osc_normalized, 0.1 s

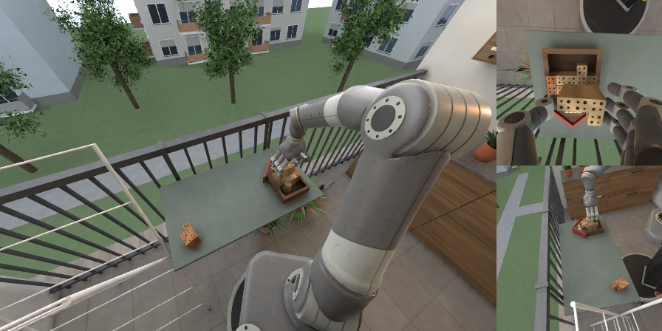R 572 57 177, 1 0 -100, -56 83 0, 77, tips 0 -47 177, 30 59 178, 0 53 178, -30 52 178. Base. Camera 16 168 806, 64 10 -76, 16 -99 0

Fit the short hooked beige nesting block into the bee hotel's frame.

[-0.091, -0.061, -0.010, -0.002, -0.003, 0.009, 0.18, 0.000, 0.000, 0.000, 0.000, 0.000, 0.000, 0.000, 0.000, 0.000, 0.000, 0.000, 0.000, 0.000, 0.000, 0.000]
